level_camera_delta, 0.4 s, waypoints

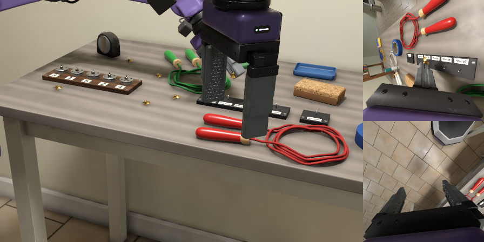R 66 236 526, 0 100 0, -38 0 93, 94. L 134 374 1036, 57 69 -44, -53 72 45, 1. Base. Camera 1262, 1 44 90, 100 -2 0

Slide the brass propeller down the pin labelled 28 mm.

R500500500 L532507514486506475503 B500500500
